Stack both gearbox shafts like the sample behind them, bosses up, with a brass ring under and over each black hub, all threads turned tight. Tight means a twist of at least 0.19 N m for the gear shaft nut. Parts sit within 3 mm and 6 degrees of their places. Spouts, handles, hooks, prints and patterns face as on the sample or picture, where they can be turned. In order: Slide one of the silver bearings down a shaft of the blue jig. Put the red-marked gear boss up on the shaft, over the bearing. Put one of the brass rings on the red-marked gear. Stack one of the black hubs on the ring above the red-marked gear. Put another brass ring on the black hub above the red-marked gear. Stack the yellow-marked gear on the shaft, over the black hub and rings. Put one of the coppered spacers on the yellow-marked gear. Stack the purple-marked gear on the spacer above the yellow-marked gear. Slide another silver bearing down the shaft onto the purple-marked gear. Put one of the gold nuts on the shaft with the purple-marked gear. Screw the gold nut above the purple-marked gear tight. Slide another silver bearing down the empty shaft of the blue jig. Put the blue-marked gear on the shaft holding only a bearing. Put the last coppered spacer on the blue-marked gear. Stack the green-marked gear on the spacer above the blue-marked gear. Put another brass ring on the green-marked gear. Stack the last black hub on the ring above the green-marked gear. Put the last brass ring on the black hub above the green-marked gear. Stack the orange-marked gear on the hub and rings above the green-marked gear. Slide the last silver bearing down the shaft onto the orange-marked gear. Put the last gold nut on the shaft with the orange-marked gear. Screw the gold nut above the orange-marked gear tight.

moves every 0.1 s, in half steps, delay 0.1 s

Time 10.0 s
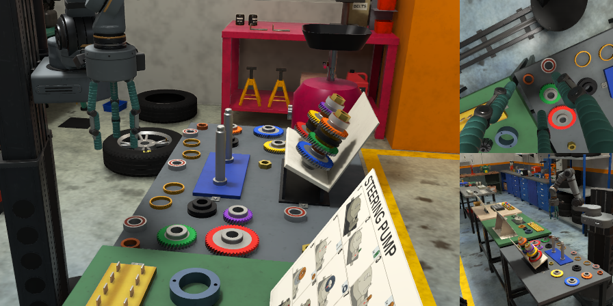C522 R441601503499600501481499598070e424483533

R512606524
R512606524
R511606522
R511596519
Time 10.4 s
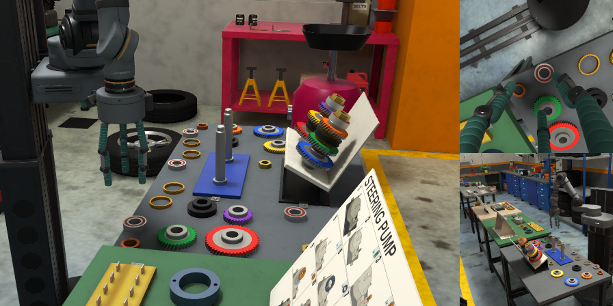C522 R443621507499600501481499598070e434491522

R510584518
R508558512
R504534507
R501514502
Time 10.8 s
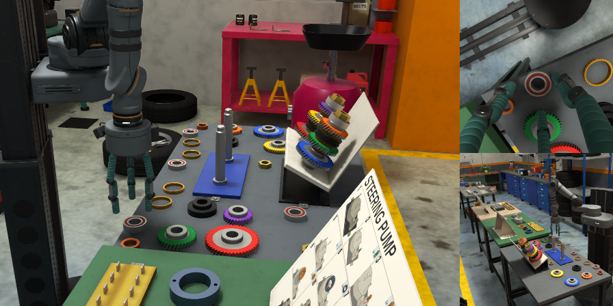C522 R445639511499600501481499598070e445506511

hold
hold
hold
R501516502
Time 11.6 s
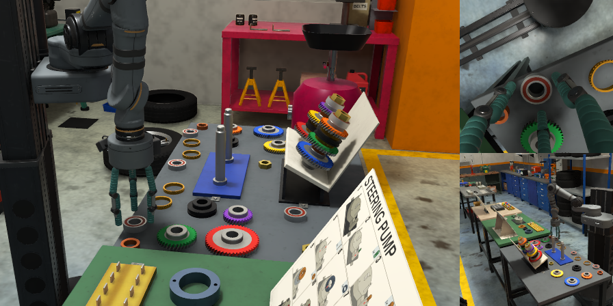C522 R446647511500600501481499598070e448513507

R498522501499500498476
R500514500
hold
hold
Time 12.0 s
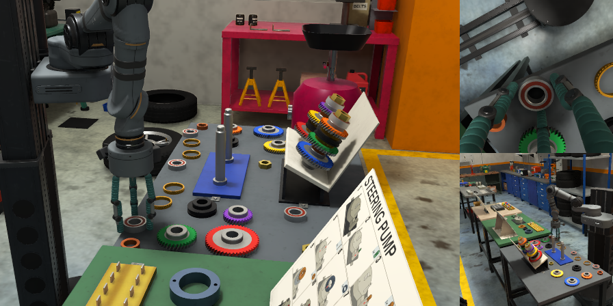C522 R446651511500600500481500598059e449519505

hold
R501490504
R505478509
R514462525
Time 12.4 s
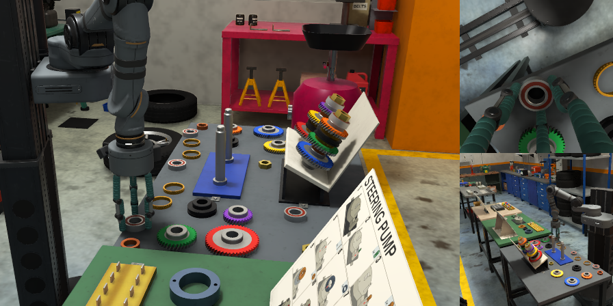C522 R446649512500600500481500598053e449517506

R520452538501500502490
R520462536
R514478525
R509486516
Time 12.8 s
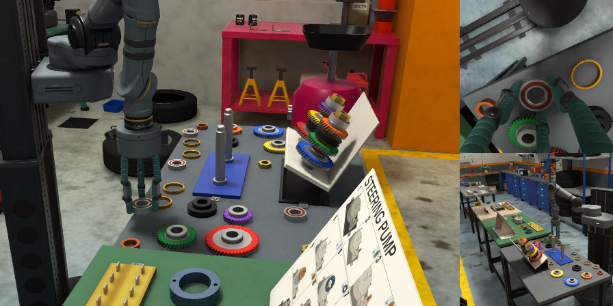C522 R450642519500600500481500598053e452510513

R509486513
R512484514
R513484515e508484528
R510486518e502484536
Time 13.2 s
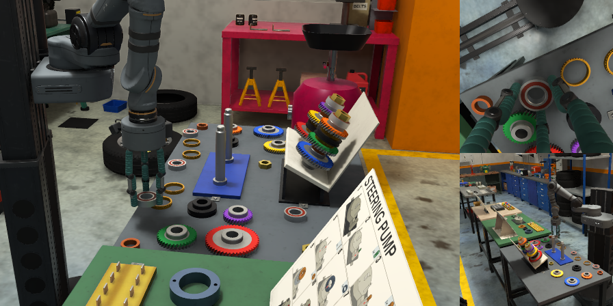C522 R452639522500600500481500598053e454506517

R506486519e496486535
R508482522e496484530
R524468540e496468551
R536452564e492454583
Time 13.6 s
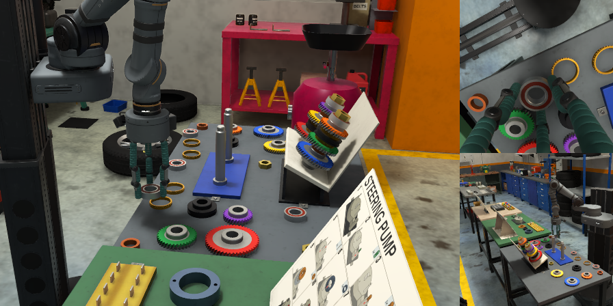C522 R454635526500600500481500598053e454503524

R542440577
R545436580e472448590
R545436577e463454579
R546436581e458462573
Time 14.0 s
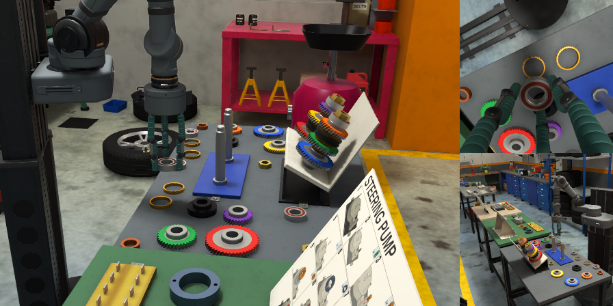C522 R464621544499600500481500598053e449490548

R546436581e453472559
R548436583e461476550
R546438581e474480543
R548442580
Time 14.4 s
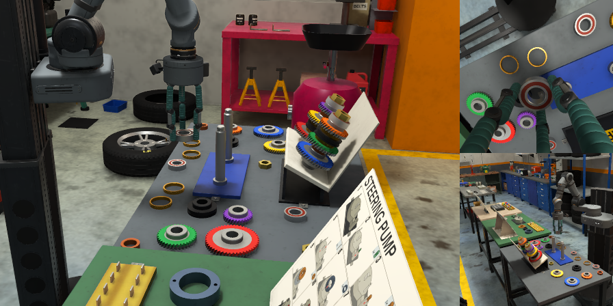C522 R474607561500600500481500598053e441484559

R551452583
R553464589
R554480591
R555492595
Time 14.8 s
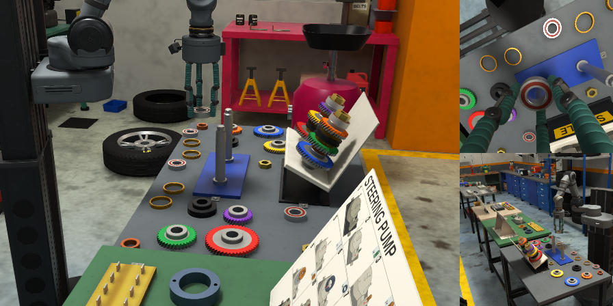C522 R483599577499600500481500598053e443483566

R555498595
R555500595
R552500588
R544500576
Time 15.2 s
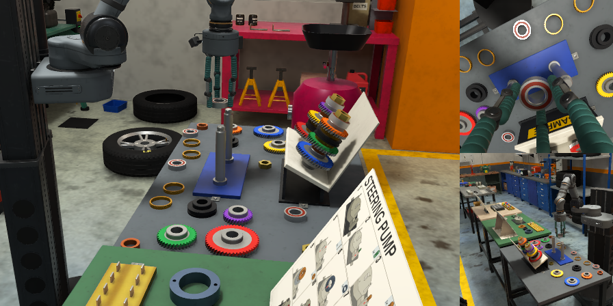C522 R495599598499600500481500598053e454486579

R533498556
R520498536
R509498516
hold
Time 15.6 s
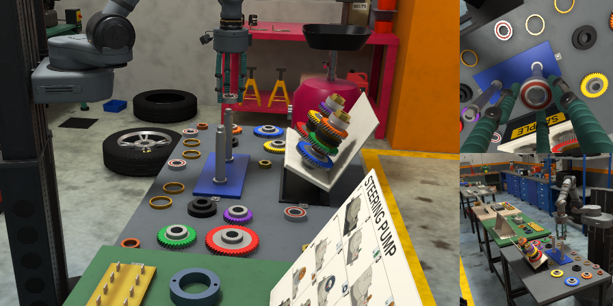C522 R501599608499600500481500598053e460489587

R500500500
R500500500
hold
R499512498
R496530498
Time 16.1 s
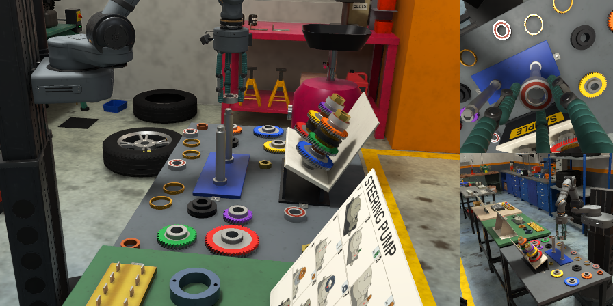C522 R501599609500600500481500598053e460489587

R496540498
R497540500
R500534500
R500526500499500498521
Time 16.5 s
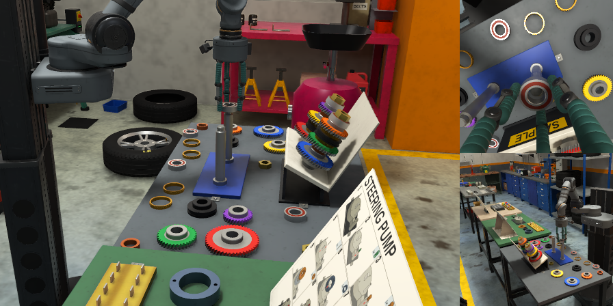C522 R501608608499600500481500598053e464493589

R500514500
R500504500
R501484502
R500466500500500500468
